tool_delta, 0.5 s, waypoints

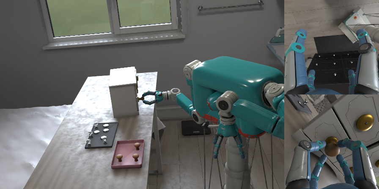R -91 985 2118, -100 0 -6, -6 -20 98, 38, tips 0 -26 122, 26 0 122, 0 25 123, -25 0 122. L 266 816 1194, 1 100 -1, -58 1 82, 126, tips 0 73 123, 73 0 123, 0 -73 123, -73 0 123. Base. Camera 1065, -4 41 91, 99 11 0

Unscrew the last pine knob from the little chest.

R500500499501500631504t500498501i502500501m500503501r498500501 L500500500 B500500500
